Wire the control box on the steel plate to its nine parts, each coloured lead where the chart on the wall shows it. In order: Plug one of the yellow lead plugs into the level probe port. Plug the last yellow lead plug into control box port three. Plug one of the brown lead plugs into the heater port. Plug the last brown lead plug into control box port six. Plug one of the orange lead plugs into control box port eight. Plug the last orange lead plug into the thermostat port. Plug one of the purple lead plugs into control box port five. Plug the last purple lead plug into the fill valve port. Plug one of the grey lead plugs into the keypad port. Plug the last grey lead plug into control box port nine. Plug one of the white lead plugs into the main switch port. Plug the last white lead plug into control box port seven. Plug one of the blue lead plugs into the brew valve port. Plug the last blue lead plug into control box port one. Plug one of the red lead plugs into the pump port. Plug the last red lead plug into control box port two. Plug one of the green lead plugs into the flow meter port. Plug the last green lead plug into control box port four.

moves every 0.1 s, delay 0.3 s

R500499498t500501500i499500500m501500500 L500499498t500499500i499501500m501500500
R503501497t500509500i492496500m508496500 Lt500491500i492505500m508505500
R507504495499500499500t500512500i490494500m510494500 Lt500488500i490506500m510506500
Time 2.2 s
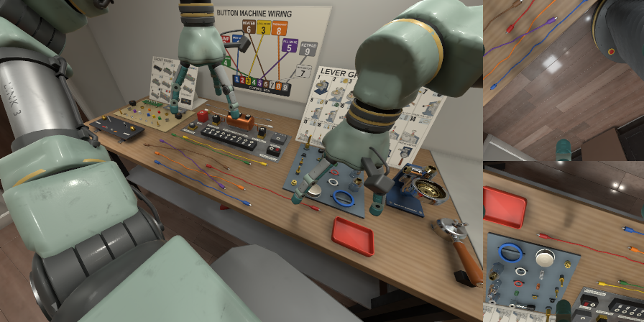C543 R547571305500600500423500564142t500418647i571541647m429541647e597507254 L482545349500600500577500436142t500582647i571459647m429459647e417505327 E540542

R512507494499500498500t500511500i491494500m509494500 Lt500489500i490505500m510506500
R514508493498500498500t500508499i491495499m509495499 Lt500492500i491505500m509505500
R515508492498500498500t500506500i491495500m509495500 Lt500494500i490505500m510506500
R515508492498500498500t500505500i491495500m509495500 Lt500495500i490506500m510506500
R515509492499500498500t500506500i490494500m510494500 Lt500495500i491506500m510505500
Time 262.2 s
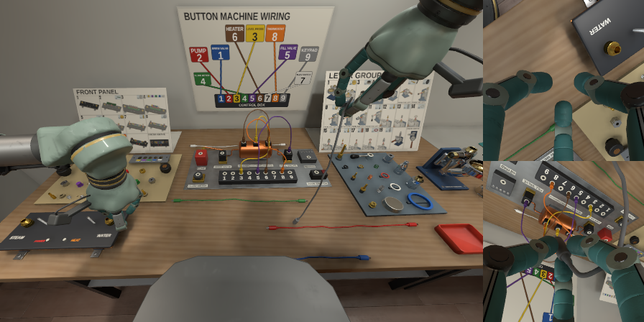C543 R555539328484592535401487490010t500486647i511506648m489506647e621506272 L425600306471596500404471500025t500520647i517490647m482490647e374543287 E500542

R544543492493503491500
R544543491493502490500
R543542491493502490500
R543542490493503490500
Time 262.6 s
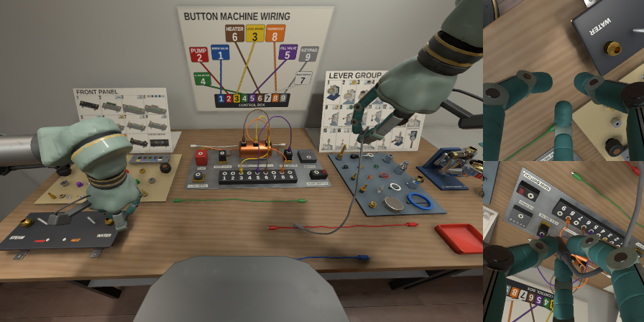C543 R571555326496596527400497494010t500486647i511506648m489506647e629515268 L425600306471596500404471500025t500520647i517490647m482490647e374543287 E500542

R543542489494504490500e513523492
R544542488494504489500
R545542487494504489500
R545540487493504488500
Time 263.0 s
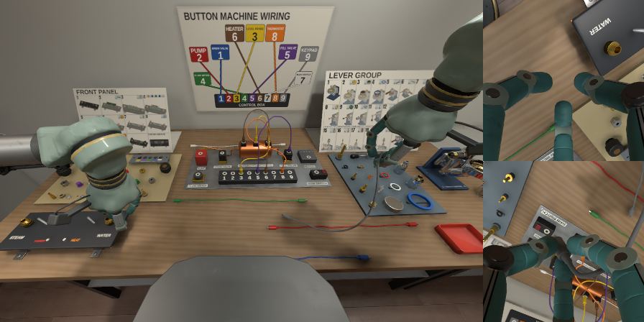C543 R584568324505598520400506496010t500486647i511506648m489506647e633520265 L425600306471596500404471500025t500520647i517490647m482490647e374543287 E500542

R545539486493504488500
R545537485493504488500
R547536484493504489500
R549533482495502492500
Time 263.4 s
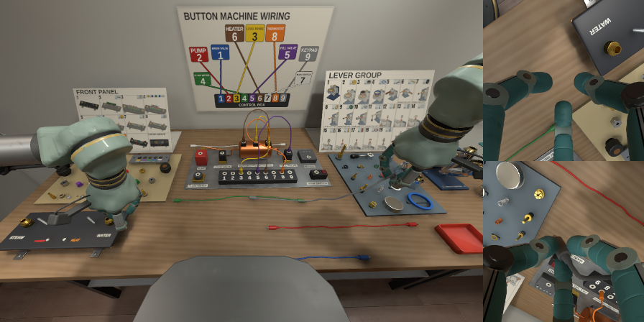C543 R599582320518598513402518499010t500486647i511506648m489506647e637527261 L425600306471596500404471500025t500520647i517490647m482490647e374543287 E500542

R551530480496500496500
R553525477497499499500
R552521476497498501500
R544516479
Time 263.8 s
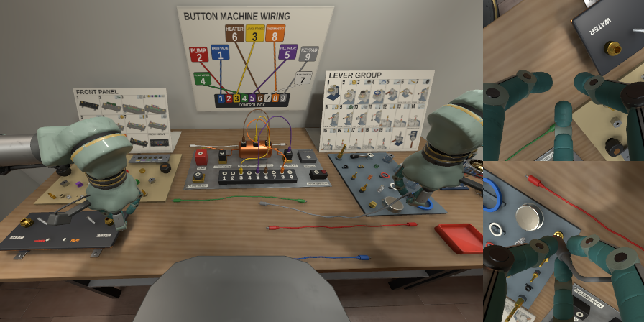C543 R615594315530595504404530501010t500486647i511506648m489506647e640533257 L425600306471596500404471500025t500520647i517490647m482490647e374542287 E500542

R534511483
R520506489499499500500
hold
hold
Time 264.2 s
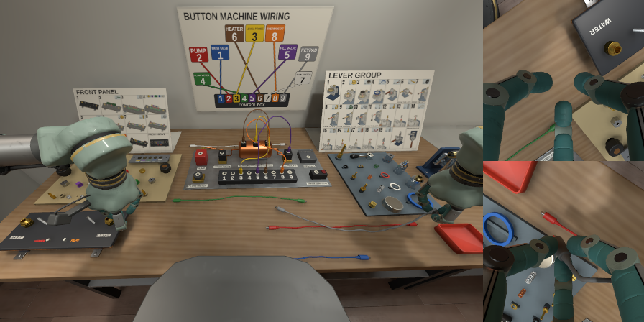C543 R631602308529596502404529499010t500486647i511506648m489506647e645547244 L425600306471596500404471500025t500520647i517490647m482490647e374543287 E500542

hold
hold
hold
hold
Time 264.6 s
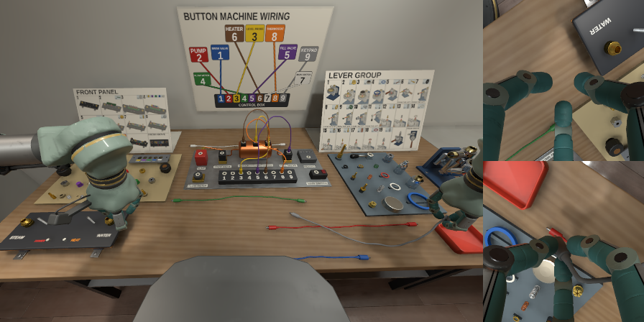C543 R637605305529596501404529498010t500486647i511506648m489506647e646553240 L425600306470596500404470500025t500520647i517490647m482490647e374543287 E500542

R499497499
hold
hold
hold
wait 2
